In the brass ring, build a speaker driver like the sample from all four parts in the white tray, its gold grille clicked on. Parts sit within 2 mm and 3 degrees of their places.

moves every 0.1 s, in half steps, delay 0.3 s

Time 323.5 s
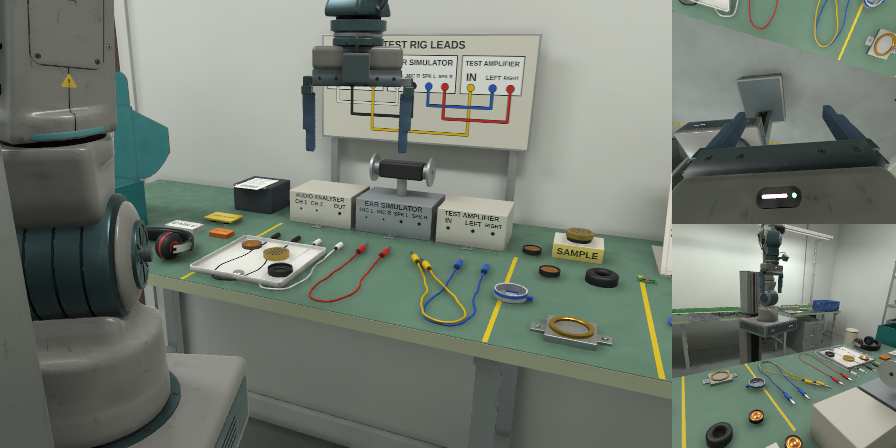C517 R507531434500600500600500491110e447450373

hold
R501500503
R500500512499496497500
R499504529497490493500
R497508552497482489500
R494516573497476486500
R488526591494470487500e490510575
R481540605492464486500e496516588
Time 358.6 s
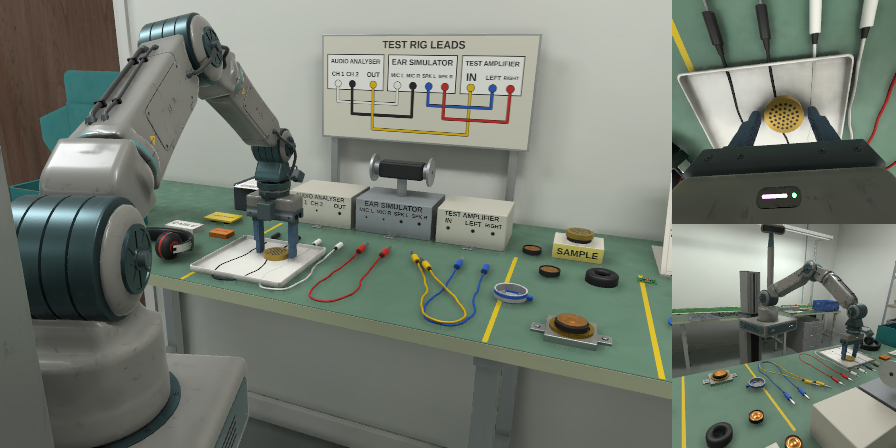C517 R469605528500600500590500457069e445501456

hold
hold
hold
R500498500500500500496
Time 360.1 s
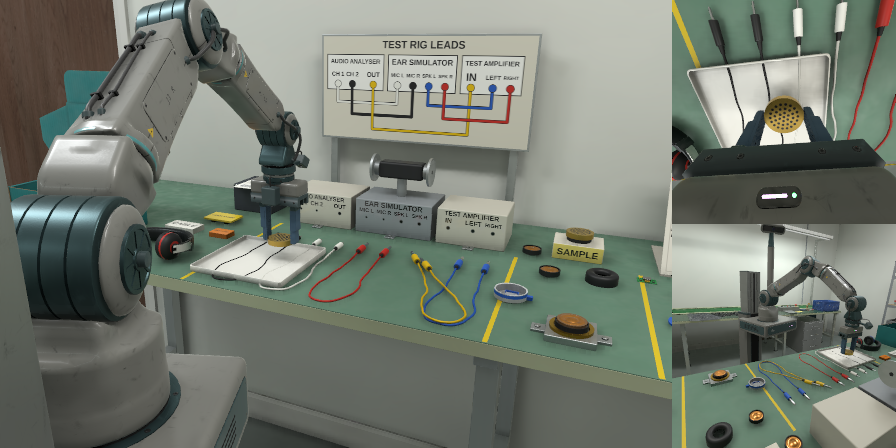C517 R472597526500600500590500457055e446495452

R588490443
R590494442
R590498442
R590500442
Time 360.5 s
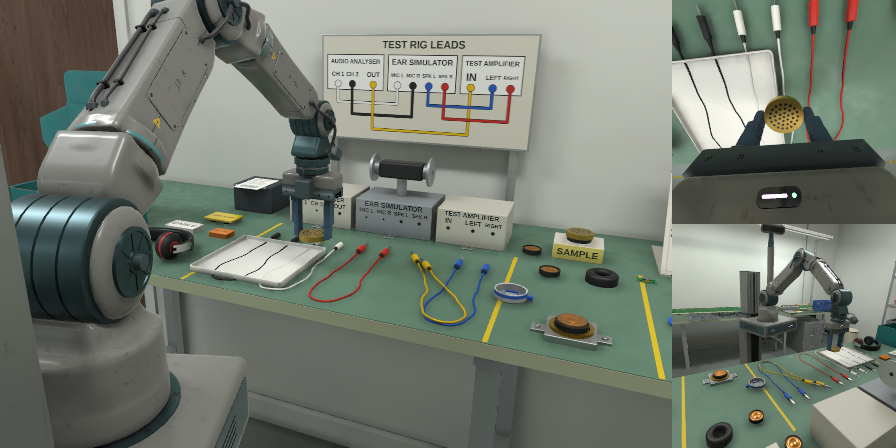C517 R491590513500600500590500457055e455487446

R590500442
R590498442
R590500442
R590500442
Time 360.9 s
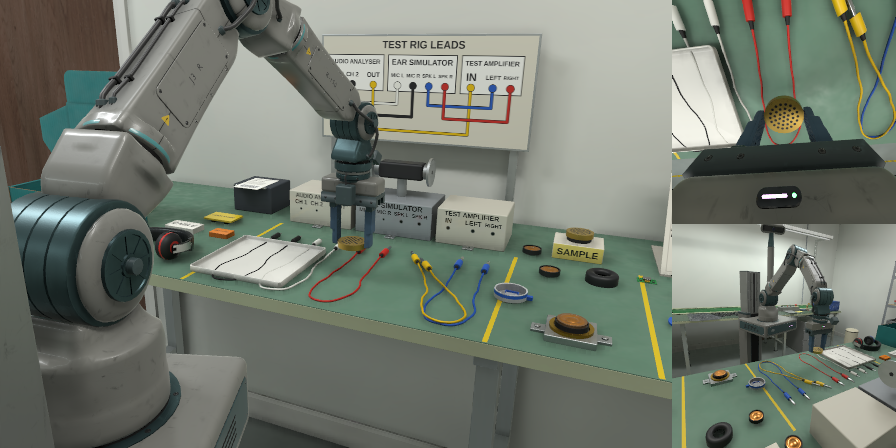C517 R511589500500600500590500457055e465484440

R589500441
R588500443
R589500444
R590500442
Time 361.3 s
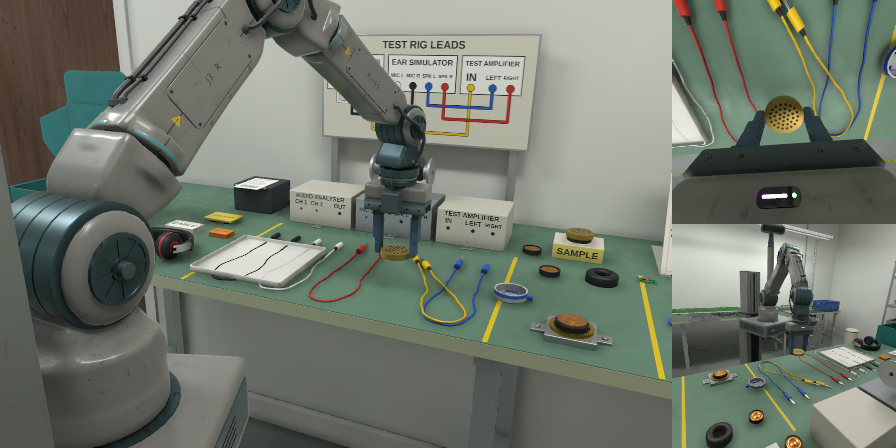C517 R530589487500600500590500457055e475484435

R590500442
R590500442
R589500444499500497500
R588500443
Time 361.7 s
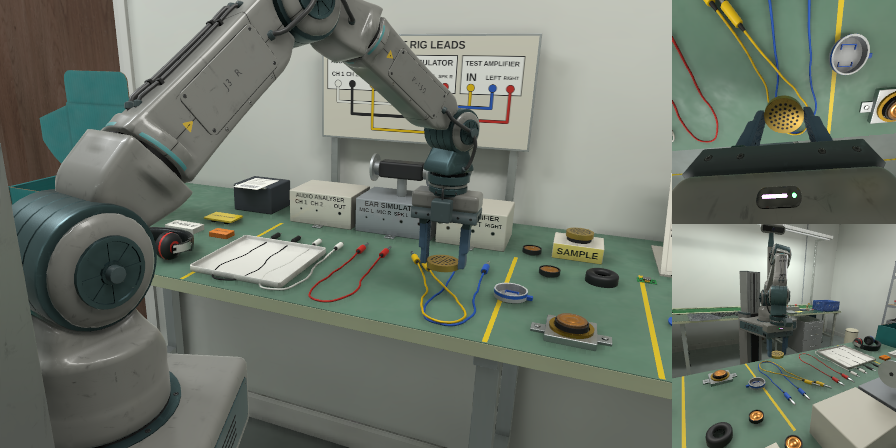C517 R550589474500600500590500457055e486486430

R589502444
R590504442
R590508442500500500500
R587512445
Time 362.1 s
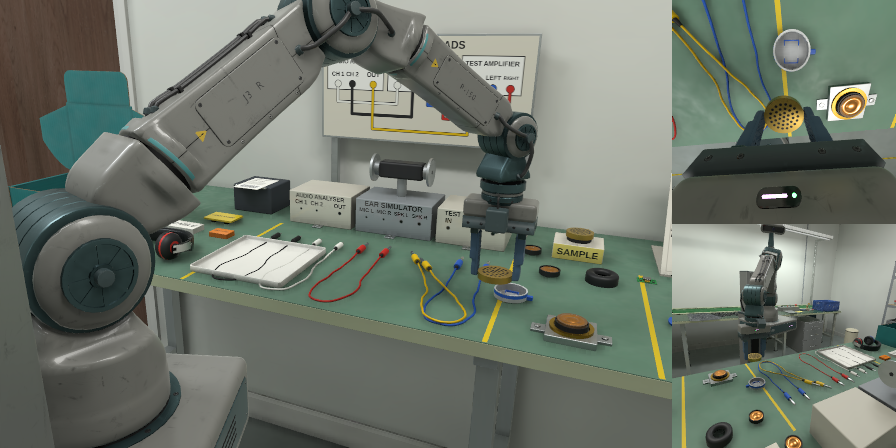C517 R569589462501600500590499457055e497491425

R572522454
R553530466
R528530484
R508526495
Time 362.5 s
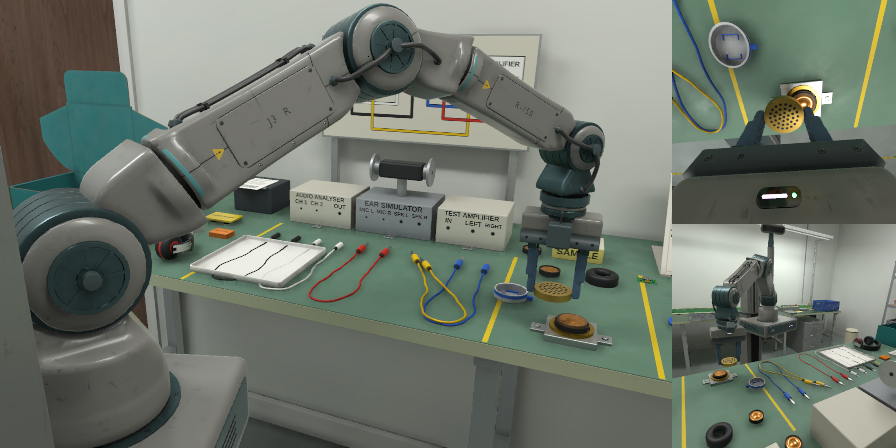C517 R588592449500600500590500457055e510501418

R500514500
hold
R500500500
hold
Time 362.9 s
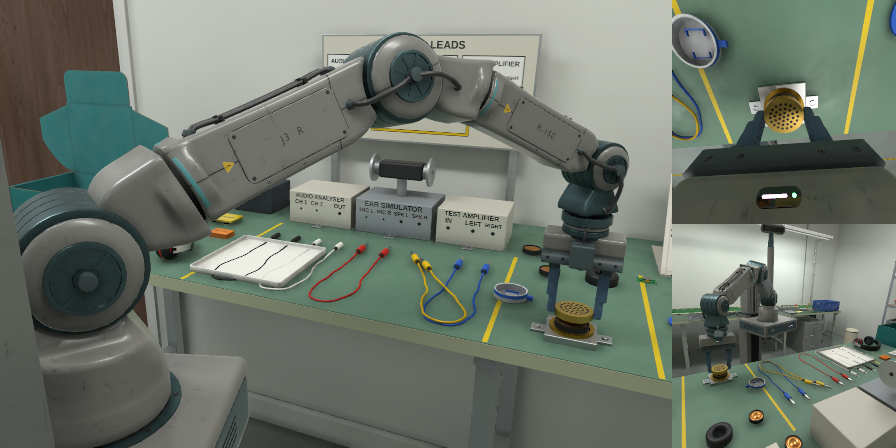C517 R593598446500600500590500457055e515508416

hold
R500506500
R500512500
R499512502
R500510500
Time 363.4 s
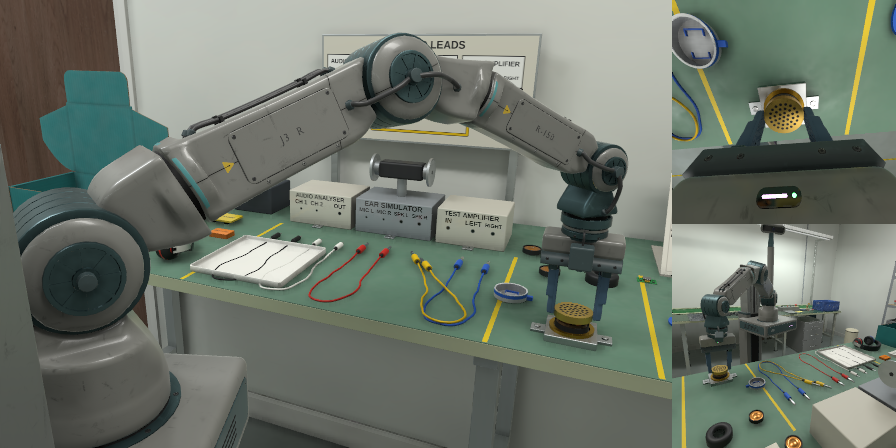C517 R593598446501600500590500457055e515508416

R500506500
R500504500499500502510
R498502499499500502508
R500500500500500500500
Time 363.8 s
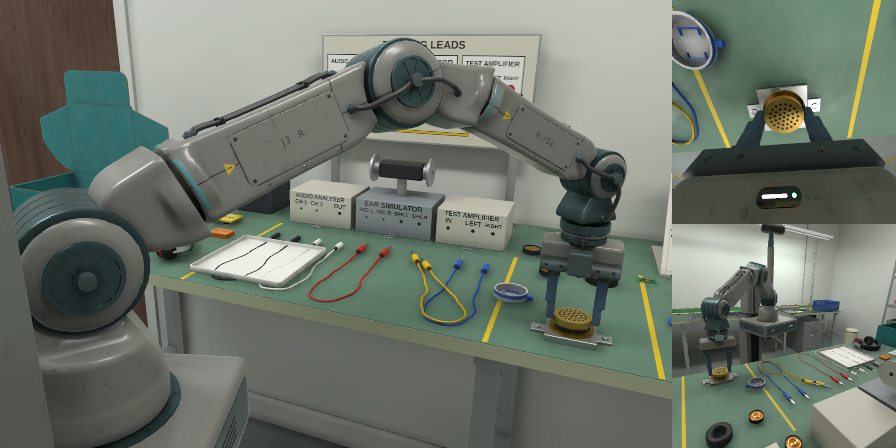C517 R593601446501600500590500457055e516509416

R500498500
hold
hold
R500494500
